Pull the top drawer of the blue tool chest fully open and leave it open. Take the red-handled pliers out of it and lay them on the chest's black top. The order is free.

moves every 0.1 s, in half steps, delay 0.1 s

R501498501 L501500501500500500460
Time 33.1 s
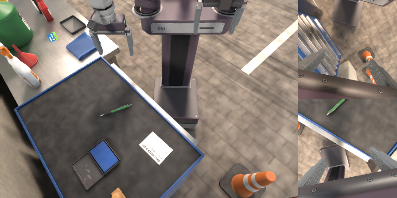C559 R461627381500600500400500507110e482534436 L550609383500600500600500493110e579532440

L497508497499498504460
L492522491498498510460
L485542484497496520480
L478560477495494530500
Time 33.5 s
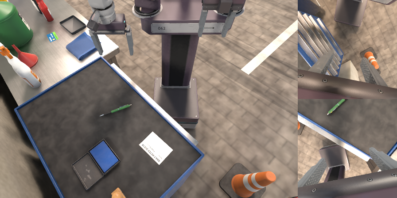C559 R461627381500600500400500507110e482534436 L548614381493600499600507495060e579532439

L471568473494492534500
L471568470494492537500
L472566471492490538500
L474564473491490539500
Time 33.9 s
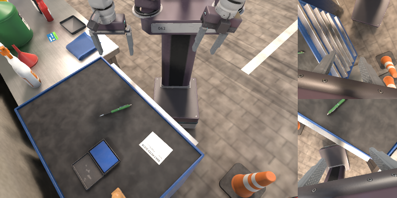C559 R461627381500600500400500507110e482534436 L543626376471596495596529499060e579533435

L474560473491490539500
L475558471491490539500
L476556473492490538500
L476556473492490538500
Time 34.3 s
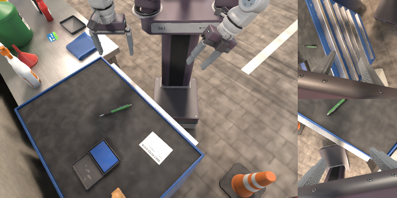C559 R461627381500600500400500507110e482534436 L536641370444582487582557504060e580537420

L476554473492490538500
L476554473491490539500
L478552471491490539500
L479552473491490539500
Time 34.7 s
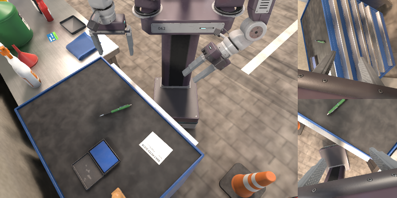C559 R461627381500600500400500507110e482534436 L531653364425563480564577506060e583550401

L479552473491488539500
L478554471491488539500
L478556471492490538500
L478556471492490538500
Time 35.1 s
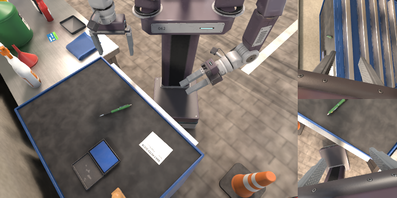C559 R461627381500600500400500507110e482534436 L527664358413540472540591505060e586574385

L475554468491488539500
L471554464491488539500
L461548457492490538500
L450538448492490538500
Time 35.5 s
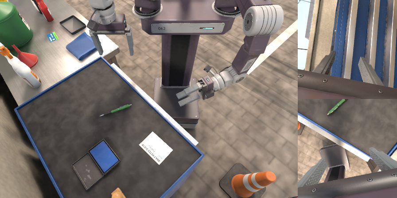C559 R461627381500600500400500507110e483534436 L520676350408513464513599502060e583603379

L443524447494492528500
L440512449495494515500
L450502457
L465498470
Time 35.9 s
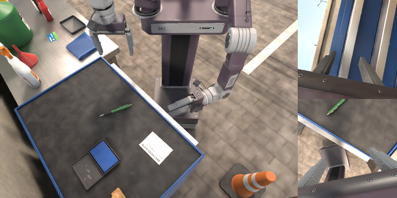C559 R461627381500600500400500507110e483534436 L510680340408500461500600500060e576617381

L481496483
L492496494500500500500
hold
hold
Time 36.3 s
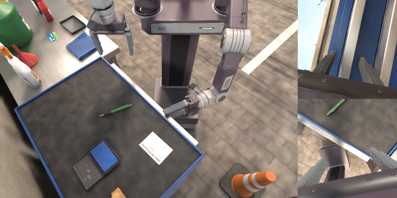C559 R461627381500600500400500507110e483534436 L506680337408500461500600500060e572619381

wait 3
L503496503
hold
hold
L500498503500500500460
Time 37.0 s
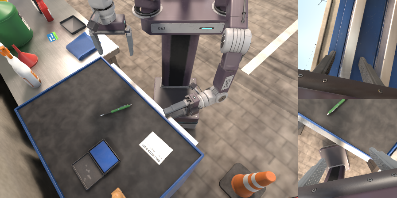C559 R461627381500600500400500507110e483534436 L506679337408500461500600500060e572618381

L500498503500500500460
L501498501500500500460
L501496501500500500475
hold
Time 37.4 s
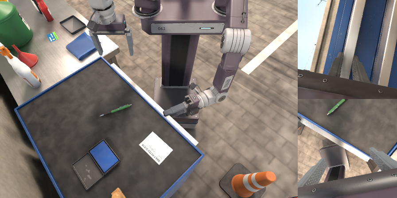C559 R461627381500600500400500507110e483534436 L506680337408500461500600500024e572618381

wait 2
L504496504
L511496509
L522496520
L536496532
